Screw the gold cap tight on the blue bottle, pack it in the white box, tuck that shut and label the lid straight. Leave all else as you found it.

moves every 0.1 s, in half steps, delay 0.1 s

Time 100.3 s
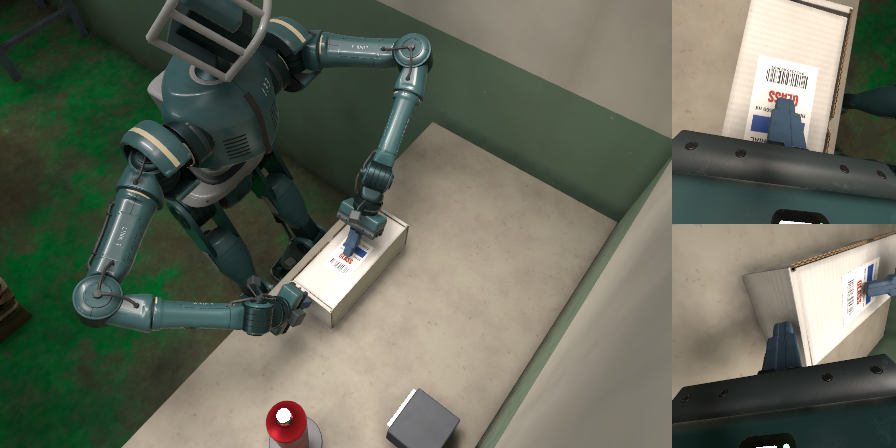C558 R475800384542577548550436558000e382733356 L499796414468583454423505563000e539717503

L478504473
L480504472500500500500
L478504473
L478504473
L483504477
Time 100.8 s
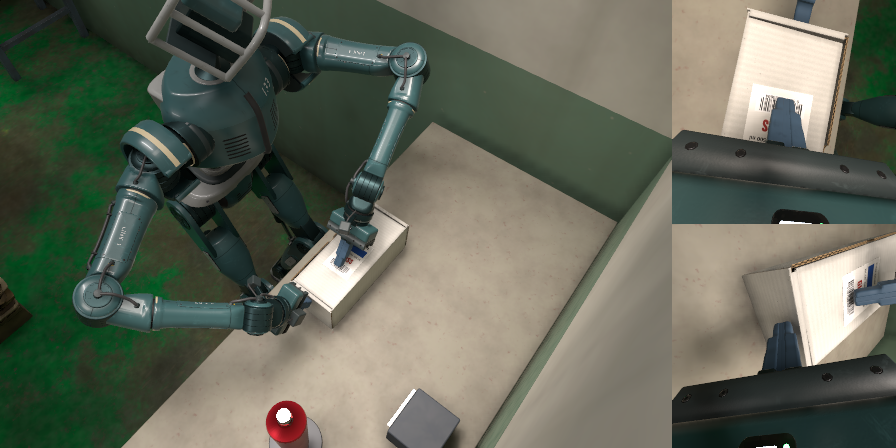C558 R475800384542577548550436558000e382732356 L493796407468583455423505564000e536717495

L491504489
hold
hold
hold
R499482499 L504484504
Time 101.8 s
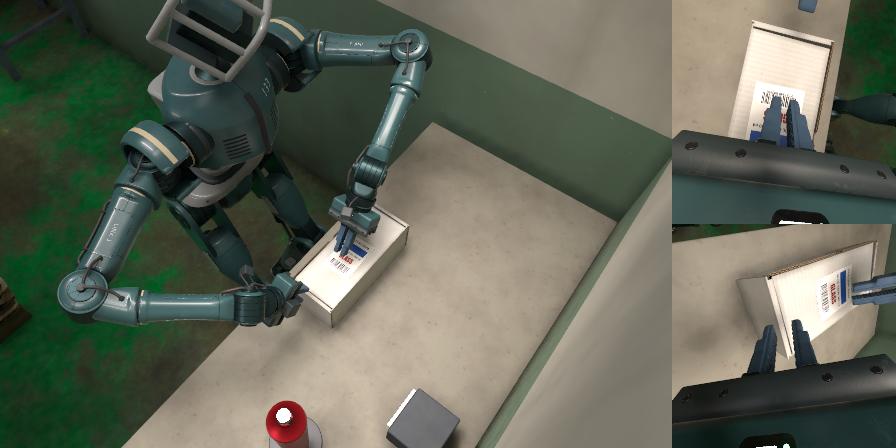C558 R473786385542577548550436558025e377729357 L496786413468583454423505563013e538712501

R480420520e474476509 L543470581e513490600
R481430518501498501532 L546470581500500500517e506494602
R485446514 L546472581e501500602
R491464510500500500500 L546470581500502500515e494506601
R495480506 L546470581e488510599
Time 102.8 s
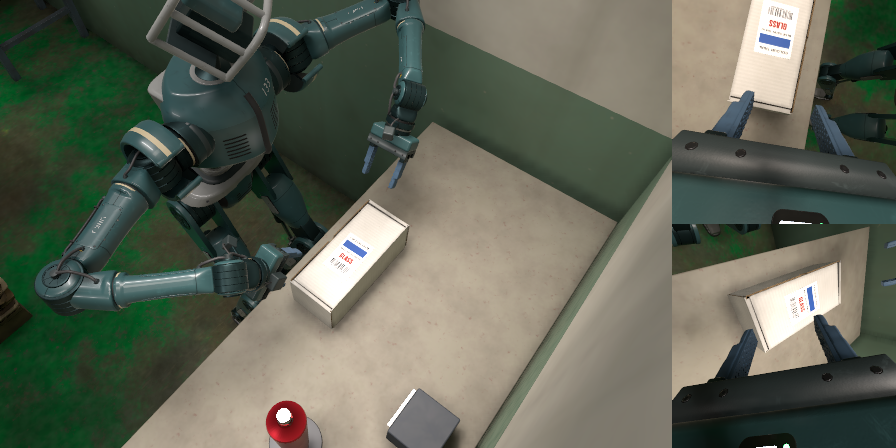C558 R467766390542576549550436558070e369724359 L520769454469583454423506563070e535714553

L513494519
L505498507
hold
hold
hold
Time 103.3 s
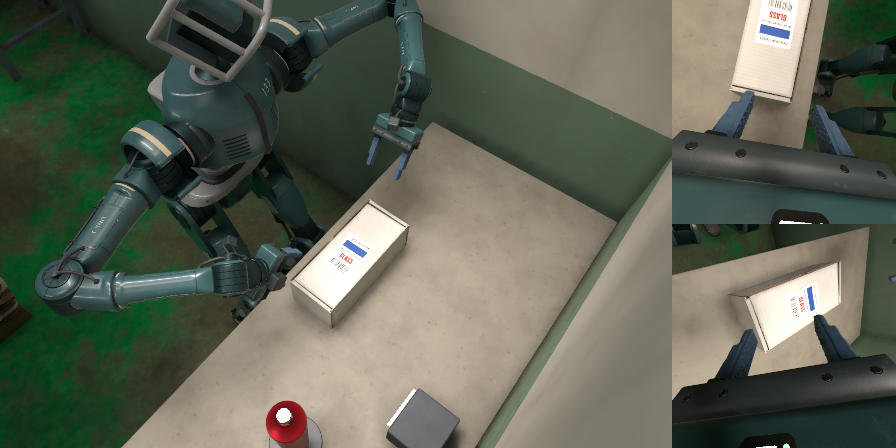C558 R467766390542576549550436558070e370724359 L522768458468583454423506563070e533715558

hold
hold
hold
hold
hold
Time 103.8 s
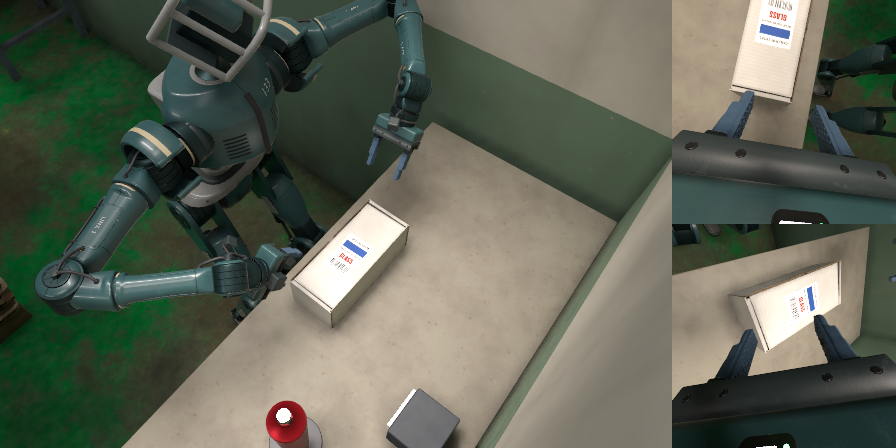C558 R467766390542576549550436558070e370724359 L522768458468583454423505563070e533715558

done
